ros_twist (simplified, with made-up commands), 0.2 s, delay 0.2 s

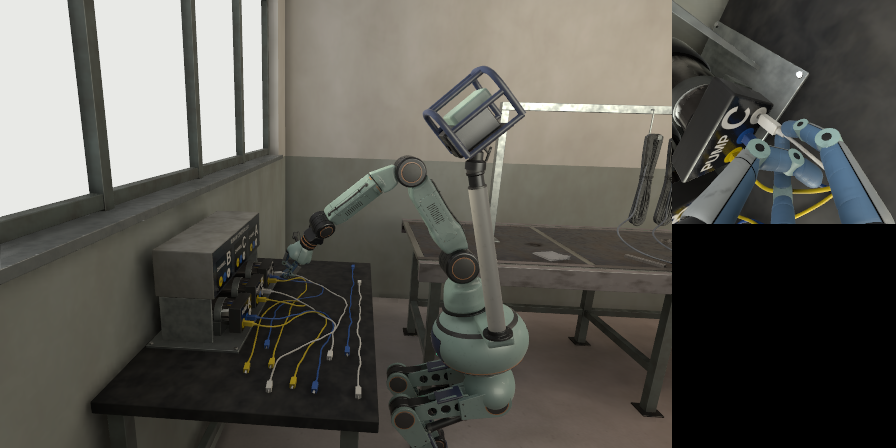R 607 -19 48, 56 -19 -81, -83 -8 -56, 13, tips 0 29 102, 7 1 145, -8 2 145. Base. Camera 343 1421 599, 5 -97 -24, -100 -6 3

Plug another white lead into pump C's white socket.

twist: {linear: {x: 0.029, y: 0.007, z: 0.001}, angular: {x: 0.00, y: 0.00, z: 0.00}}
gripper: {position: 0.026}
thumb: {thumb_x: 0.000, thumb_y: 0.000, thumb_z: 0.000}
index: {index_x: 0.000, index_y: 0.000, index_z: 0.000}
middle: {middle_x: 0.000, middle_y: 0.000, middle_z: 0.000}
cmd_vel: {linear: {x: 0.000, y: 0.000}, angular: {z: 0.00}}
